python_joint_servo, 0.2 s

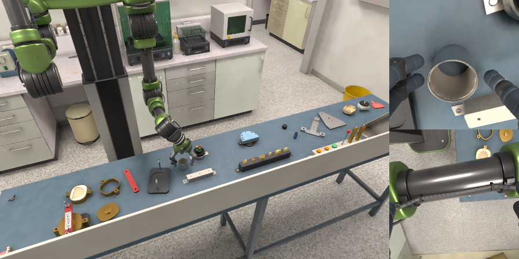R joints -5 81 124 -3 115 2, 277 -198 1552, 0 0 -100, 100 0 0, 126, tips 0 -75 146, 12 74 147, -12 74 147. L joints -3 -2 104 -37 -86 -114, 477 262 901, 0 0 -100, 42 91 0, 65, tips 0 42 146, 12 -40 147, -12 -40 146. Torso joints 726. Base. Camera 1337 4 1853, -72 27 -64, 36 93 -1
right.servo_j([-0.085, 1.421, 2.161, -0.059, 2.004, 0.040])
right.gripper.move(0.126)
right.move_thumb(0.000, -0.075, 0.146)
right.move_index(0.012, 0.074, 0.147)
right.move_middle(-0.012, 0.074, 0.147)
left.servo_j([-0.059, -0.039, 1.819, -0.639, -1.500, -1.990])
left.gripper.move(0.065)
left.move_thumb(0.000, 0.042, 0.146)
left.move_index(0.012, -0.040, 0.147)
left.move_middle(-0.012, -0.040, 0.146)
torso.move(0.726)
base.move(0.000, 0.000, 0.000)

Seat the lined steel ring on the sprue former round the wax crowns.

left.servo_j([-0.060, -0.039, 1.819, -0.640, -1.501, -1.991])
left.gripper.move(0.055)
left.move_thumb(0.000, 0.037, 0.146)
left.move_index(0.012, -0.035, 0.147)
left.move_middle(-0.012, -0.035, 0.146)
